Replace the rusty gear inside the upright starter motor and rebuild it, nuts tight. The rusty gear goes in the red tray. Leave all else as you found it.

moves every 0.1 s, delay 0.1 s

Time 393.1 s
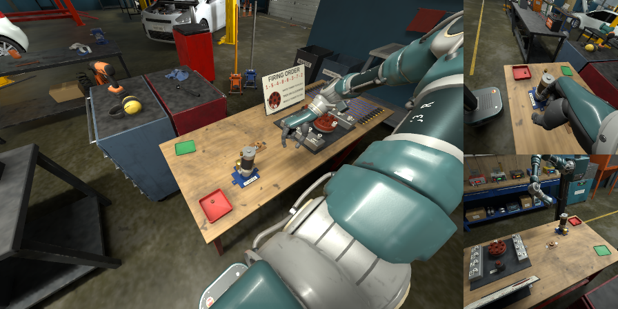C550 R559611349497594465401501511018t515524624i515570626m507544574r490540566l478539560e586513304 E462550

B495477471
B495473466
B493469461
B492466457
B491463453
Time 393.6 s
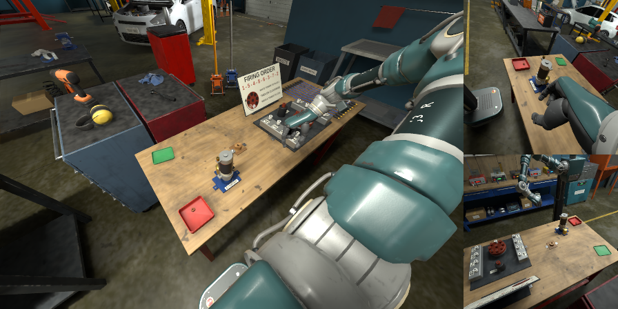C550 R559611349497594465401500511018t515524624i515570626m507544574r490540566l478539560e584514304 E462550

B491461449
B490458445
B489456443
B489454441
B488452439
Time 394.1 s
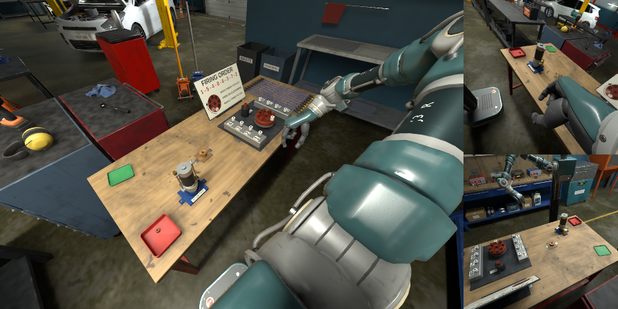C550 R559611349497594465401500511018t515524624i515570626m507544574r490540566l478539560e582513304 E462550

B488451437
B487451436
B488451436
B488451437
B488451438
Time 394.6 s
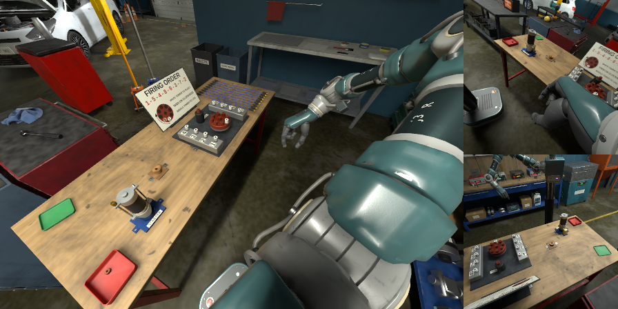C550 R559611348497594465401500511018t515524624i515570626m507544574r490540566l478539560e582513304 E462550

B488453439
B489454441
B490456443
R499499498 B490458446
B490461450
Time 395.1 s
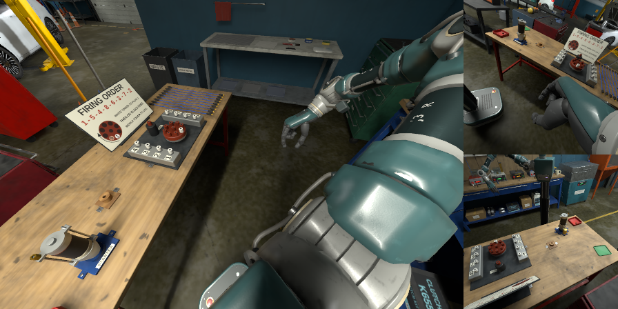C550 R558611349497594465401500511018t515524624i515570626m507544574r490540566l478539560e582513304 E462550

B491464454
B493467458
B494471462
B495475468
B495479473
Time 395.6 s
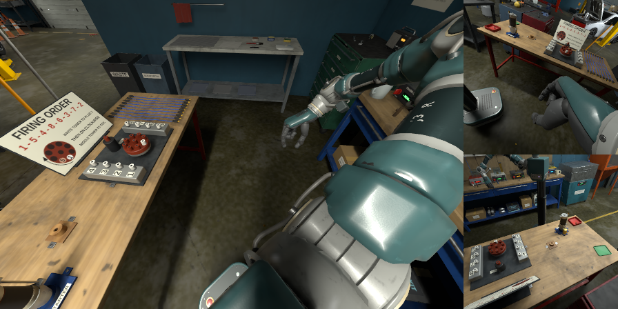C550 R558611349496594465401500511018t515524624i515570626m507544574r490540566l478539560e583513304 E462550

B496483478
B497487483
B499492490
B500496496
hold
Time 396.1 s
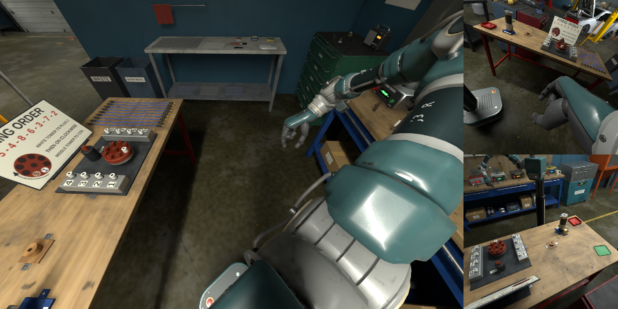C550 R558611349496594465401500511018t515524624i515570626m507544574r490540566l478539560e585513304 E462550

hold
hold
hold
hold
R500501498
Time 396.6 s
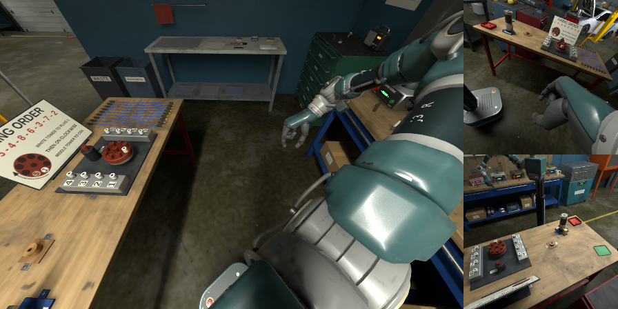C550 R559611349497594465401500511018t515524624i515570626m507544574r490540566l478539560e586513304 E462550

R499503498e501507501
R499507498e501511501
R500511498e501515501
R500514499e501518501
R500517499e501522501
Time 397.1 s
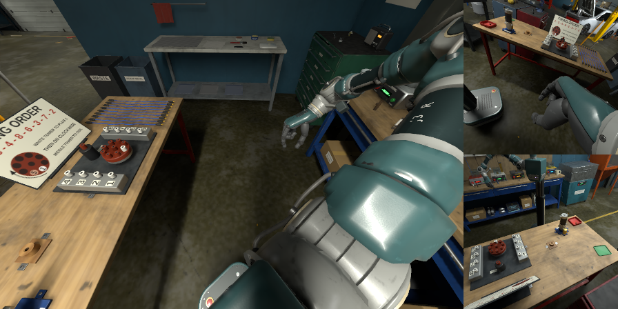C550 R559612349497594465401500511018t515524624i515570626m507544574r490540566l478539560e586513304 E462550

R499520498e501525501
R499524498e501527502
R500527498e501528503
R500527499e502529503
R500525499e502527502
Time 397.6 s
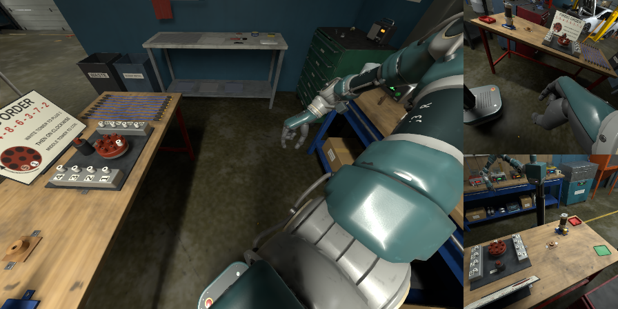C550 R559613349497594465401500511018t515524624i515570626m507544574r490540566l478539560e586513304 E462550

R499520498e501524501
R500519498e500523501
R500520498e501524501
R500521498e501525501
R499521499e501525501
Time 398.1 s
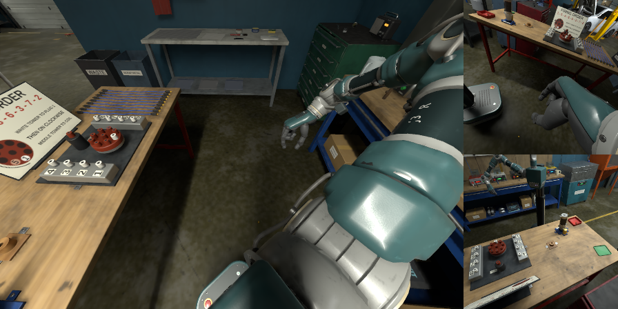C550 R559613349497594465401500511018t515524624i515570626m507544574r490540566l478539560e586514305 E462550

R499522499e501526501
R500521498e501525501
R500522498e501526501
R500521498e500525501
R499523499e501527502
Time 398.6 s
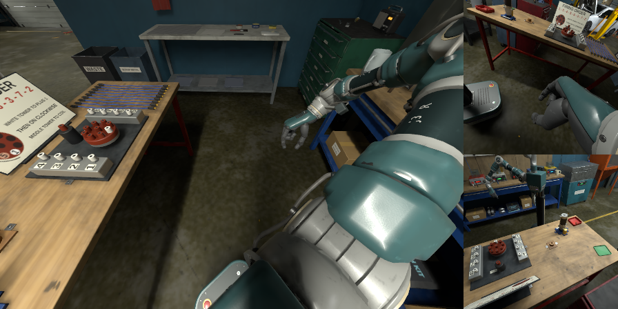C550 R559613349497594465401500511018t515524624i515570626m507544574r490540566l478539560e586513305 E462550

R500522499e501526502
R500522499e501525501
R500521498e501524501
R499520498e501524501
R499520498e501524501
